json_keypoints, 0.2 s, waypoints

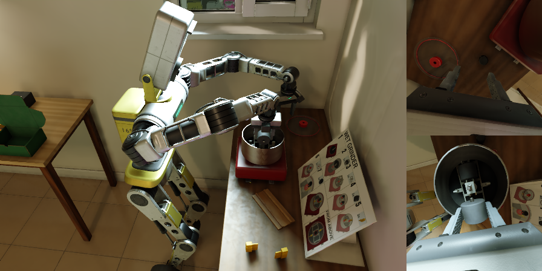R 432 92 214, -2 19 -98, 99 10 0, 51. L 516 344 153, 1 0 -100, -90 -44 -1, 62. Base. Camera 448 -844 1012, -21 73 -65, 97 23 -6
{"right": {"points": [434.7, 69.3, 331.7, 396.9, 88.2, 213.9, 467.6, 95.4, 213.8]}, "left": {"points": [515.5, 343.4, 273.0, 479.5, 325.6, 152.7, 553.2, 361.6, 153.3]}, "base": [0.0, 0.0, 0.000]}

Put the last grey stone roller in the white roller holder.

{"right": {"points": [433.2, 71.1, 310.7, 400.5, 90.6, 192.8, 461.6, 96.8, 192.9]}, "left": {"points": [515.2, 343.3, 273.5, 479.1, 325.4, 153.2, 552.8, 361.4, 153.8]}}
